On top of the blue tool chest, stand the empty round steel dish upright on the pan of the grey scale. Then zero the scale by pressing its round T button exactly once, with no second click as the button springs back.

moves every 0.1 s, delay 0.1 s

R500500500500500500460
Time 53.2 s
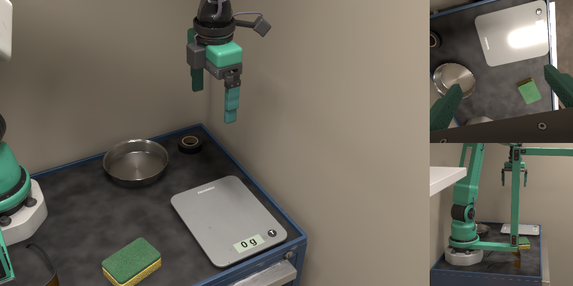C538 R501623437500600500548500412110

R496504502500500500460
R489510506500500500460
R478519512
R467528518500500500460
R459536522500500500472
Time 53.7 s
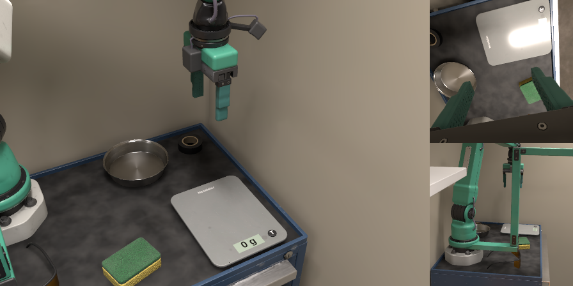C538 R497626439500600500548500412060

R454542524
R453547525
R455550524
R457554523
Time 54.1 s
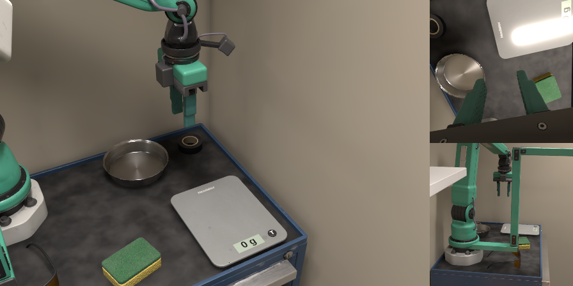C538 R483640447500600500548500412042

R460556521
R464558519
R469558516
R475553513
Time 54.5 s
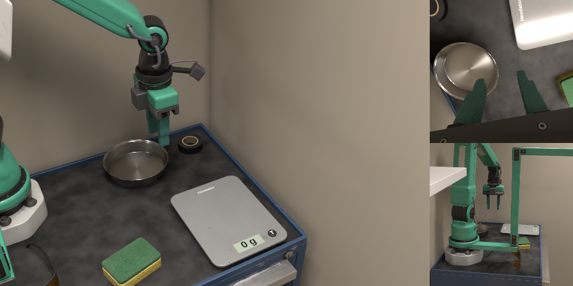C538 R471658454500600500548500412042

R482543509
R488529506
R494516503
hold
